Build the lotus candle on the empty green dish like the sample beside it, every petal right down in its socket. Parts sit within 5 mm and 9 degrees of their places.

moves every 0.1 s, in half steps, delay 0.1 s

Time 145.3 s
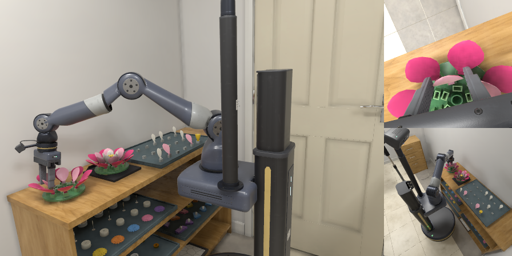C513 R362603481491599487418500558051e446515501

R502464500
R502452500
R505448503
R512450510500502500500
R522458521500504500505
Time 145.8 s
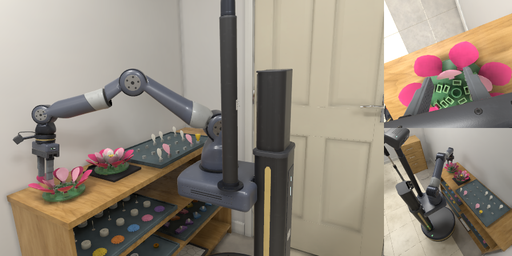C513 R362594481490599487418500558051e448512502

R538468538502514500500
R556480558502524500500
R573488578502530498500
R585494592502536498500
R590498595502540498500
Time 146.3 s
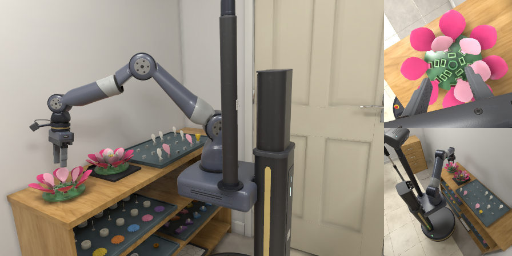C513 R374587494489599490429500571056e458497507

R594498599502542498500
R594498599501540496500
R594498597501540496500
R592500597501540496500
R594498599502540498500
